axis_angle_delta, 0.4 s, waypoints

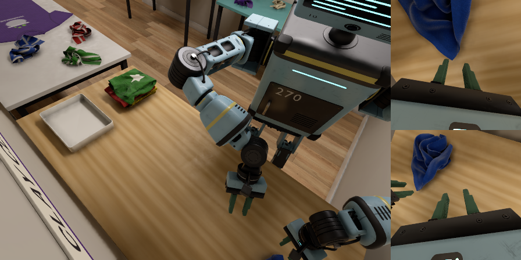R 539 -68 187, 47 15 -87, 31 -95 0, 33. L 545 136 92, 12 -4 -99, -66 -75 -5, 33. Base. Camera 819 -154 844, -59 -20 -78, -43 90 10

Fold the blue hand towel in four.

right position: 0.0 0.0 0.0
left position: 1.2 0.0 -5.5; rotation: 0.41 0.33 -0.85 11.4
base: 0.0 0.0 0.0
